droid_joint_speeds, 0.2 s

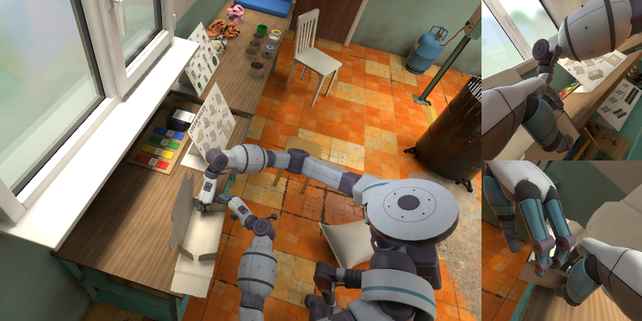R joints 98 32 -51 82 87 -81 -46, 830 -95 40, 2 -1 -100, 9 100 -1, 4, tips 19 37 152, 34 58 152, 6 65 152. L joints 102 35 -81 122 8 -61 71, 730 -98 76, 47 -25 -85, -75 39 -53, 70, tips 21 -14 153, 30 -103 155, 6 -105 154. Torso joints 268. Base. Camera 629 639 1328, 8 -64 -77, -95 -27 13

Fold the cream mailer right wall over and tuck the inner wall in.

[0.00, 0.00, 0.00, 0.00, 0.00, 0.00, 0.00, 1.00, 0.000, 0.000, 0.000, 0.000, 0.000, 0.000, 0.000, 0.000, 0.000, -0.02, 0.00, 0.00, -0.01, -0.02, 0.01, 0.00, 0.44, 0.000, 0.000, 0.000, 0.000, 0.000, 0.000, -0.001, 0.006, 0.003, 0.000, 0.000, 0.000, 0.00]
